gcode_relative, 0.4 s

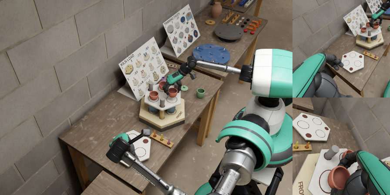R 540 -192 222, -1 1 -100, 70 72 0, 50, tips 15 13 124, 24 77 125, 6 78 126, -10 43 56, -22 42 51. L 373 419 453, -19 -29 -94, -87 50 2, 72, tips 15 -3 124, 24 -90 125, 6 -90 125, -10 -40 66, -21 -39 60. Base. Camera -33 894 1322, 42 -59 -68, -82 -57 -1

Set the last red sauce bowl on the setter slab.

T1 G91 G1 X0.7 Y1.7 Z-6.2 A-0.1 B0.1 C-0.1 S34.9
T2 G91 G1 X0.0 Y0.0 Z0.0 A0.0 B0.0 C0.0 S72.2
